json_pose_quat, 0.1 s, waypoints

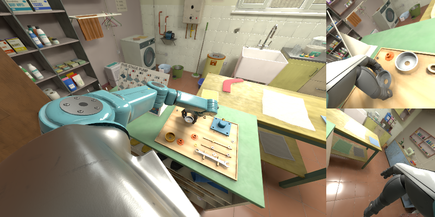R 371 -450 1142, 0 0 -100, 97 -24 0, 96, tips 15 -12 123, 21 106 124, 4 106 125. L 515 336 891, 0 0 -100, 4 -100 0, 56, tips 15 -10 125, 24 -81 126, 6 -81 125. Base. Head 53 45. Camera 89 65 1458, 43 57 -70, 80 -60 0
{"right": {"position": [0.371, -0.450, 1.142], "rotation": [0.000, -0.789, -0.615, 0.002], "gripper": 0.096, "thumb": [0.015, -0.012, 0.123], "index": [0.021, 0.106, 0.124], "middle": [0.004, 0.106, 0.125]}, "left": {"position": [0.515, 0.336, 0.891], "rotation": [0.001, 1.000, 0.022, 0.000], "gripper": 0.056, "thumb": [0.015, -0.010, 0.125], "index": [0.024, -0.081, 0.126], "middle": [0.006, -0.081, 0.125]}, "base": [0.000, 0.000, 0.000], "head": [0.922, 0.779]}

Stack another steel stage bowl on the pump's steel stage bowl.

{"right": {"position": [0.371, -0.449, 1.142]}, "left": {"position": [0.515, 0.335, 0.892], "gripper": 0.039, "thumb": [0.016, -0.026, 0.123], "index": [0.024, -0.073, 0.124], "middle": [0.006, -0.074, 0.124]}, "head": [0.915, 0.780]}
